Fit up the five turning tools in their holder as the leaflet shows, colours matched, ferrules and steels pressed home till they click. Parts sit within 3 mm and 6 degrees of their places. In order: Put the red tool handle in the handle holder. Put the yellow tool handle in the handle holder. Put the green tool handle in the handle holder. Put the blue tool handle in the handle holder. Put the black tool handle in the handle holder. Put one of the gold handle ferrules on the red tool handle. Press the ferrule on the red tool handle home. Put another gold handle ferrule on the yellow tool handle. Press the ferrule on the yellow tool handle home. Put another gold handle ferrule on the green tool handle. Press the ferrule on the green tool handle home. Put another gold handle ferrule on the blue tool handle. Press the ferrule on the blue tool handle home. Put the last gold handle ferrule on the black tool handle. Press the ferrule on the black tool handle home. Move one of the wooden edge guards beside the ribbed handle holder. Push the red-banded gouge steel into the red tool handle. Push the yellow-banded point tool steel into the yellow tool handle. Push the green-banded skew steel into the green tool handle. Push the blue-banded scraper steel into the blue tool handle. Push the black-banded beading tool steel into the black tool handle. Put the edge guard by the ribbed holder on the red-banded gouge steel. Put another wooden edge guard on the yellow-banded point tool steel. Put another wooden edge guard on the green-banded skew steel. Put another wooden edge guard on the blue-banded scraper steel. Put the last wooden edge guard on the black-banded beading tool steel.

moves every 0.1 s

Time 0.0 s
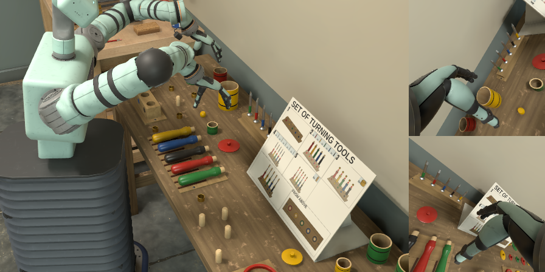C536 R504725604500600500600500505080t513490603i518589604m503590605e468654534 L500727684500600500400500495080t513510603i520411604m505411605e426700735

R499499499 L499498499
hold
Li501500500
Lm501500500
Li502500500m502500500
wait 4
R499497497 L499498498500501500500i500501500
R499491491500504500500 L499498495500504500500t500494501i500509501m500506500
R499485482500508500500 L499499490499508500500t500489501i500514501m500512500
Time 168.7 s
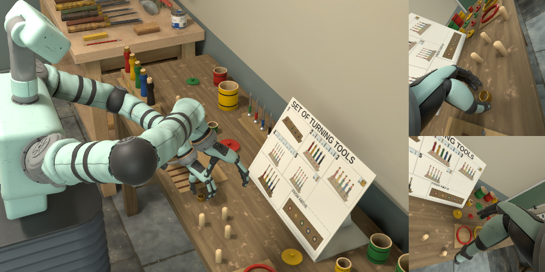C536 R512722512500600500597500474080t513490603i518589604m503590605e464659450 L496782564500600500412500547035t512485605i520437605m505437605e425735629

L498509501
L498503500
hold
hold
Lt501494500i500505500m500505500
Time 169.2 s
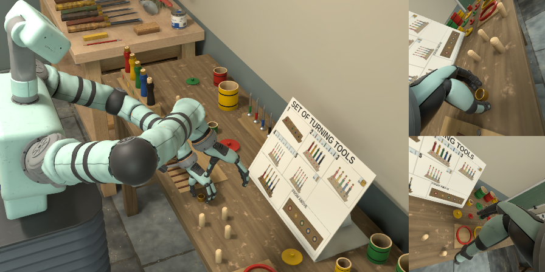C536 R512722512500600500597500474080t513490603i518589604m503590605e464659450 L496784564500600500412500547035t512485605i520437605m505437605e425736629

hold
Lt500494500i500505500m500505500
Lt500494500i500506500m500505500
Lt500495500i500505500m500505500
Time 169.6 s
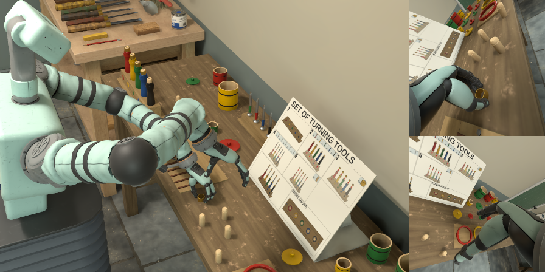C536 R512722512500600500597500474080t513490603i518589604m503590605e464659450 L496784564500600500412500547021t513477605i520443606m505443605e425736629

Lt500495500i500506500m500505500
Lt500495500i500506500m500505500
Lt500497499i500502499m500501499
Lt501492497i499503498m500503498
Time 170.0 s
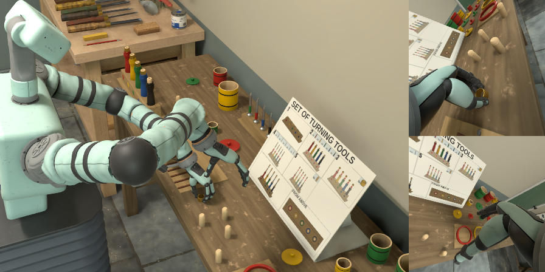C536 R512722512500600500597500474080t513490603i518589604m503590605e464659450 L496784564500600500412500547017t513476605i520447606m505446606e425736629

Lt501487496i499504498m500504498
Lt501487496i499505499m500505498
Li499506499
Li499507498m500506498
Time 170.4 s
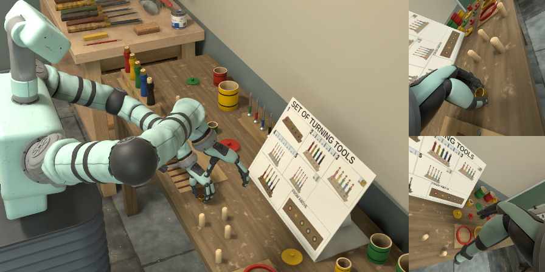C536 R512722512500600500597500474080t513490603i518589604m503590605e464659450 L496784564500600500412500547015t513474604i520446606m505446605e425736629

hold
hold
hold
hold
L499498502
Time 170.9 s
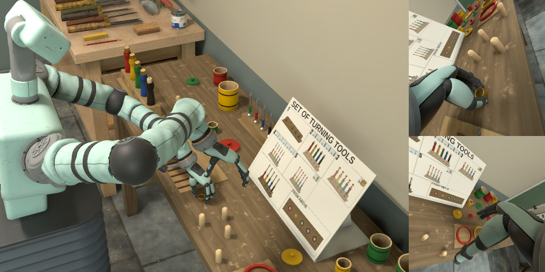C536 R512722512500600500597500474080t513490603i518589604m503590605e464659450 L496784564500600500412500547015t513474604i520446605m505446605e425736629

hold
hold
hold
L498488503500498500500
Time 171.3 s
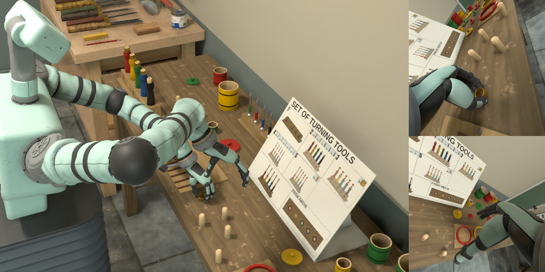C536 R512722512500600500597500474080t513490603i518589604m503590605e464659450 L496784564500600500411500546015t513474604i520446605m505446605e425736629

L496476507500496500500
L492469517500493500500
L487467528500491500500
L484469536500490500500
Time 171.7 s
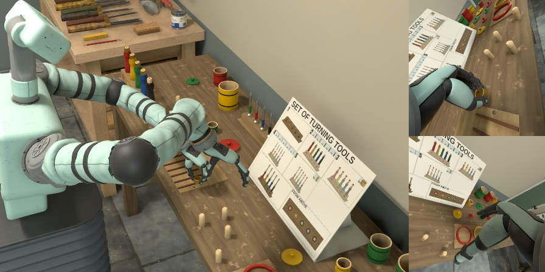C536 R512722512500600500597500474080t513490603i518589604m503590605e464659450 L492771574500600500407500536015t513474604i520446605m505446605e423732637

L483472540500490500500
L482475542500491500500
L482476543500491501500
L482478543500491501500
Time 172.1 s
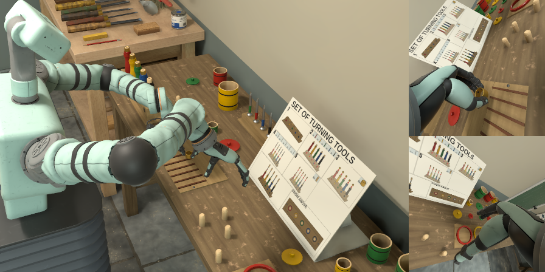C536 R512722512500600500597500474080t513490603i518589604m503590605e464659450 L485760592501600500402501522015t513474604i520446605m505446605e414727651

L481479544500491501500
L481480545500491501500
L481480545501491501500
L481481544501491500500
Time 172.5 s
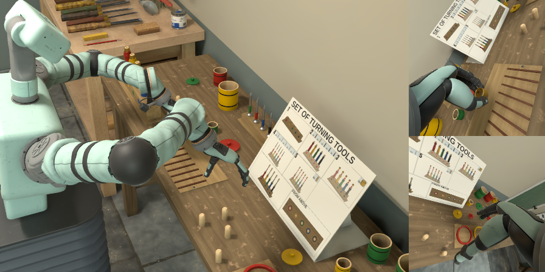C536 R512722513500600500597500474080t513490603i518589604m503590605e464659450 L478753609501600500401501510015t513474604i520446605m505446605e402719664

L481482545500491500500
L481483545500491501500
L480483545500492501500
L480484545500492501500
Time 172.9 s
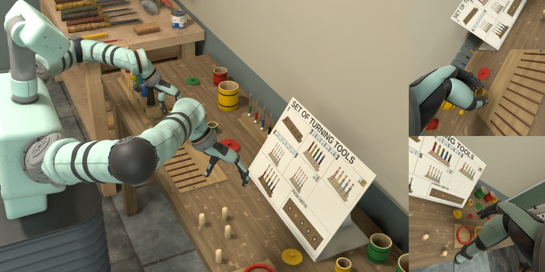C536 R512722513500600500597500474080t513490603i518589604m503590605e464659450 L469745631501600500400500496015t513474604i520446605m505446605e387711673

L481484545500491500500
L481485545500491500500
L481485545501491501500
L481486545501490501500
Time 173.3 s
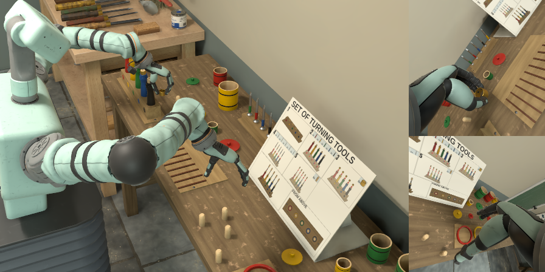C536 R512722513500600500597500474080t513490603i518589604m503590605e464659450 L461738652500600500402500482015t513474604i520446605m505446605e371701677

L481488546500490500500e470486501
L480489546500490500500
L480491545501490500500
L481494544501489500500
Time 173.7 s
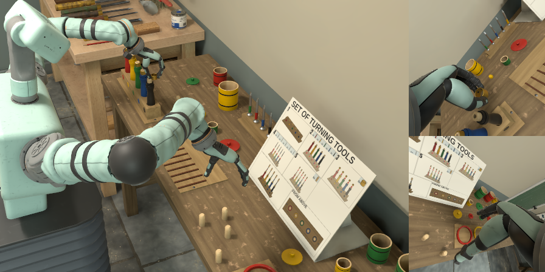C536 R512722513500600500597500474080t513490603i518589604m503590605e464659450 L453735672501600500406501467015t513474604i520446605m505446605e358694676

L482498541500489500500
L487503529500490500500
L492507517501492500500
L496505508501495500500
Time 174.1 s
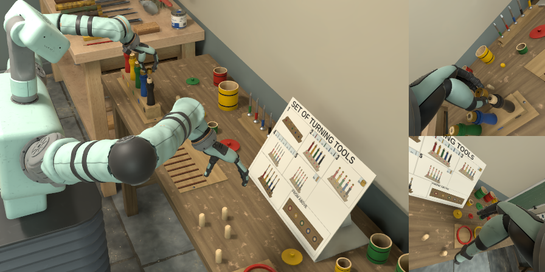C536 R512722513500600500597500474080t513490603i518589604m503590605e464659450 L448737684501600500411501454015t513474604i520446605m505446605e353690675

hold
hold
hold
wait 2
L500499498
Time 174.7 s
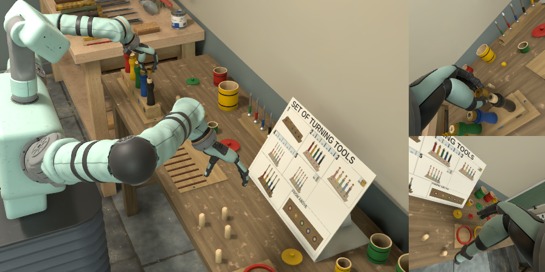C536 R512722513500600500597500474080t513490603i518589604m503590605e464659450 L448737684501600500411501454015t513474604i520446605m505446605e352690675

hold
L499498498
hold
hold
L499499499
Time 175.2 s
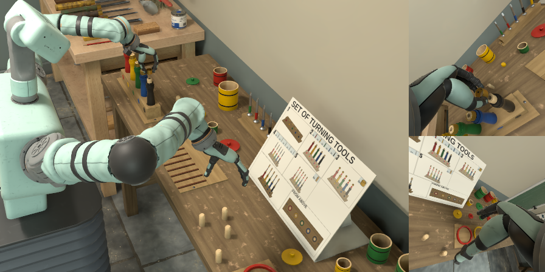C536 R512722513500600500597500474080t513490603i518589604m503590605e464659450 L448737684501600500411501454015t513474604i520446605m505446605e353690675

L499501499
L499503499
L498504499
L498504499
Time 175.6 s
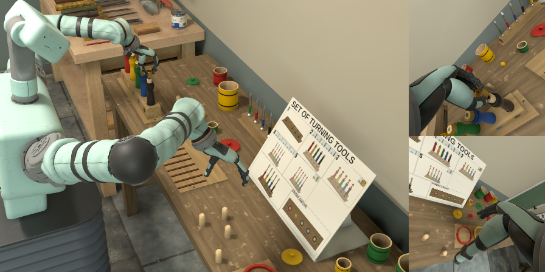C536 R512722513500600500597500474080t513490603i518589604m503590605e464659450 L448739684501600500411501454015t513474604i520446605m505446605e352691675

L498503499
L499504499
L499504499
L499503499
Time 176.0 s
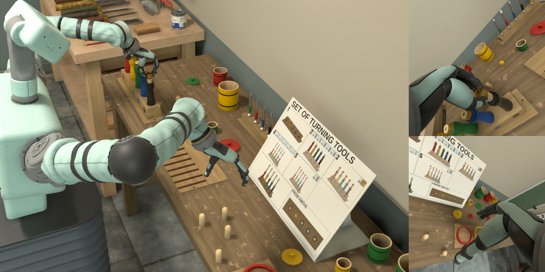C536 R512722513500600500597500474080t513490603i518589604m503590605e464659450 L448741684501600500411501454015t513474604i520446605m505446605e352692675

L499503499
L499503499
L499502499
L499502499
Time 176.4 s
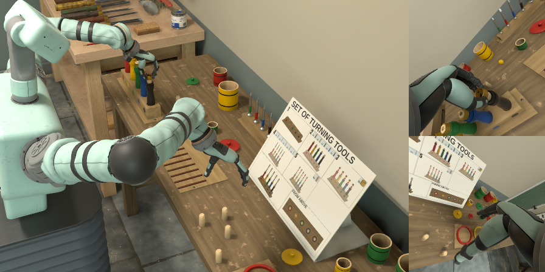C536 R512722513500600500597500474080t513490603i518589604m503590605e464659450 L448743684501600500411501454015t513474604i520446605m505446605e352692675

L499503499
L499503499
L499503500
L499503500
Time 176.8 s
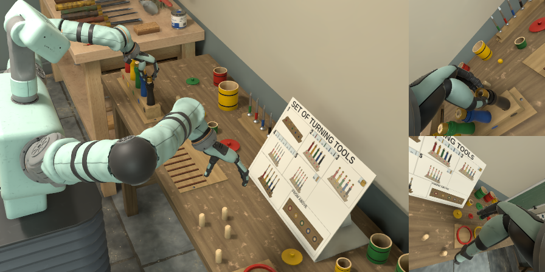C536 R512722513500600500597500474080t513490603i518589604m503590605e464659450 L448745684501600500411501454015t513474604i520446605m505446605e352693676

L499502499
hold
hold
hold
Lt501494499i500503499m500503499
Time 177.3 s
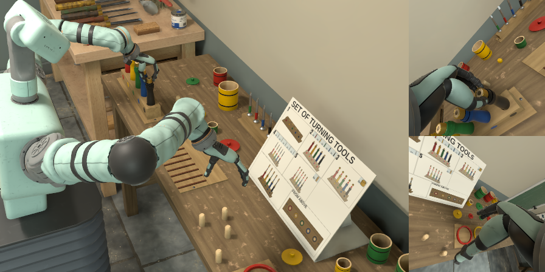C536 R512722513500600500597500474080t513490603i518589604m503590605e464659450 L448746684501600500411501454015t513474604i520446605m505446605e352694676

Lt500499500i500501500m500501500
Lt500501500i500499500m500499500
Lt500501500i500498500m500498500
Lt500502500i500497500m500497500
Lm500497500
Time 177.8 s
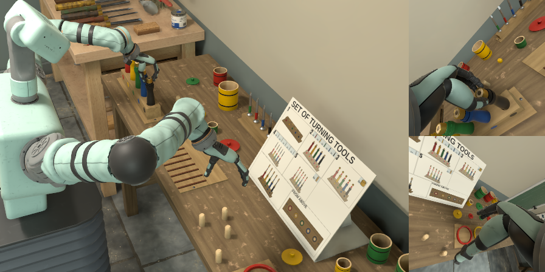C536 R512722513500600500597500474080t513490603i518589604m503590605e464659450 L448746684501600500411501454020t513477605i520444605m505444605e352694676

Lt500502500
Lm500499500
hold
hold
L499496499
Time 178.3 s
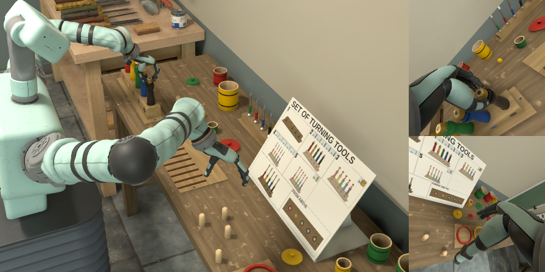C536 R512722513500600500597500474080t513490603i518589604m503590605e464659450 L448746684501600500411501454023t513478605i520443605m506442605e352694676

L500493499
L499491499
L499490499
L499492499t500495500i500505500m500505500
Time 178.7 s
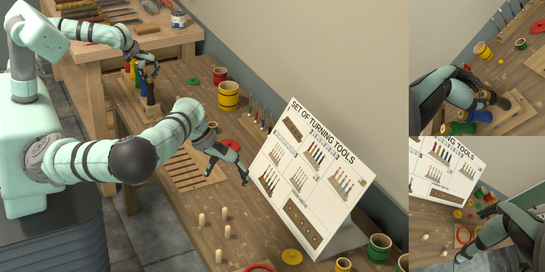C536 R512722513500600500597500474080t513490603i518589604m503590605e464659450 L448743684501600500411501454023t513478605i520443605m506442605e352692675

L499495500
L499497500m500505500
Lt500492498i499504499m500504499
L499500499t500499500i499501500m500501500
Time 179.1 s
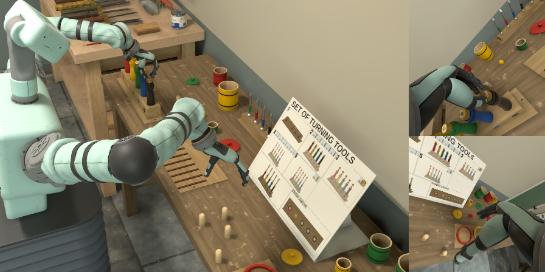C536 R512722513500600500597500474080t513490603i518589604m503590605e464659450 L448742684501600500411501454010t513471604i520449605m506448605e352692675

L499502499
L499504499i500499500
L499506499
L499508499
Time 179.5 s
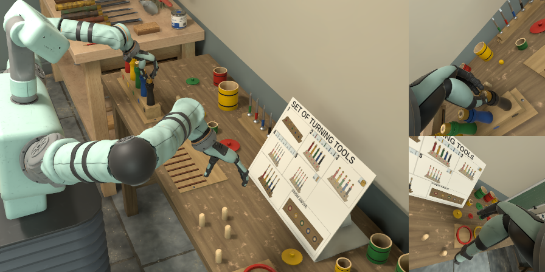C536 R512722512500600500597500474080t513490603i518589604m503590605e464659450 L448743684501600501411501454011t513473605i520448605m505450604e352693675

L499509500
L499511500499500501500
L499512500m500497503
L498512500
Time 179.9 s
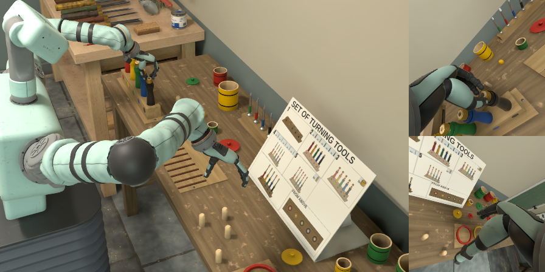C536 R512722512500600500597500474080t513490603i518589604m503590605e464659450 L448744684501600501411502454014t512476605i520448605m505450602e353694676

Lt500497499i500500501m500496505
L498511500m501495506
Lt501496499m501494506
Lt501495499m501493506
L498508500498500501500
L498503499497500501500t501494499m501491507
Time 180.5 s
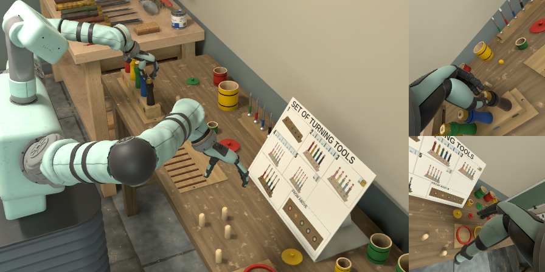C536 R512722512500600500597500474080t513490603i518589604m503590605e464659450 L448744684501600501411501454013t513475605i520448606m505451603e353693676

L498500500t500499499i500497499m501486506
L498498500t500502499m501486505
L498493499499499501500t500506500i500495499m500485503
L499482499499497501500t500510501i500492500m500482501
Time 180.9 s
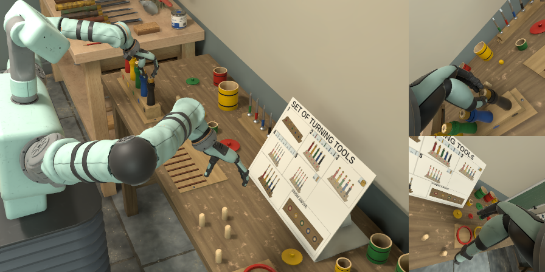C536 R512722513500600500597500474080t513490603i518589604m503590605e464659450 L448742684500600499412500453019t513474604i520445605m506439609e353692675

L501475501500492500500m499493498
L503475503500487500500m500502497
L506482505500483500500m500507497
L508491507500482500500
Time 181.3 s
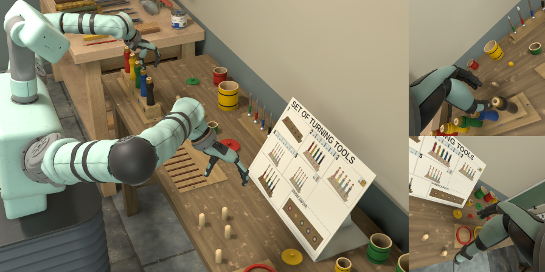C536 R512722513500600500596500474080t513490603i518589604m503590605e464659450 L449733685500600499422499438033t513482605i520438605m506435606e356691676

L509500508500482500500m500503499
L510506509500482500500
L510509509500482500500
L510511509501482500500
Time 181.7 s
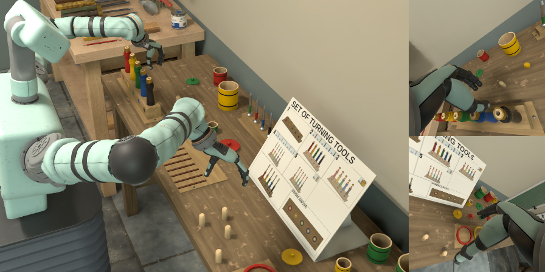C536 R512722513500600500597500474080t513490603i518589604m503590605e464659450 L454735690500600498442498418032t513483605i520438605m506438605e365696677

L510514509501482500500
L510517510501482500500
L510519510501482500500
L510519510500482500500
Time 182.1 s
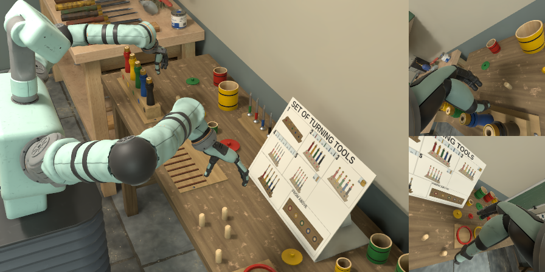C536 R512722513500600500597500474080t513490603i518589604m503590605e464659450 L459743695501600498467499406032t513483605i520438605m506438605e375702676

L510521509500482500500
L510522509501482500500
L510523510501482500500
L510523509501482500500
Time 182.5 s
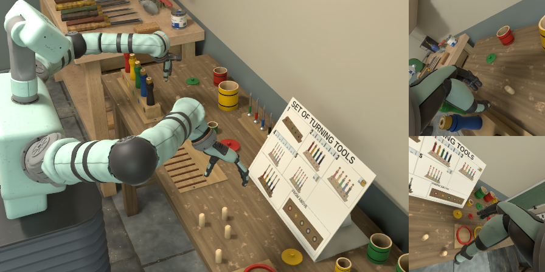C536 R512722513500600500597500474080t513490603i518589604m503590605e464659450 L464753699501600498495498400032t513483605i520438605m506438605e387708673

L509523509501482500500
L509523509500482500500
L508523508500482500500
L507521506501482499500
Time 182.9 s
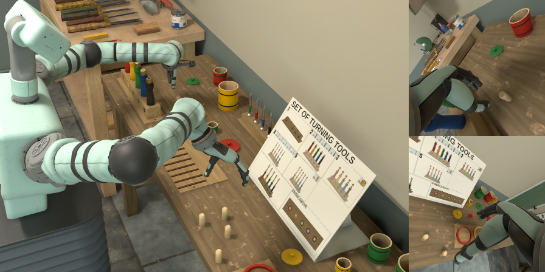C536 R512722513500600500597500474080t513490603i518589604m503590605e464659450 L468762703500600498519498402032t513483605i520438605m506438605e399713667

L504516504501485499500
L501511502500489500500
L500506501501493500500
hold
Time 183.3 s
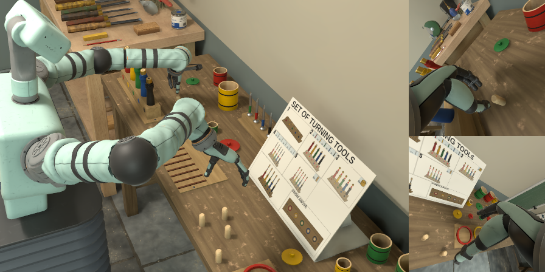C536 R512722513500600500597500474080t513490603i518589604m503590605e464659450 L470769705501600499540499408032t513483605i520438605m506438605e407716662

hold
hold
hold
L503505497
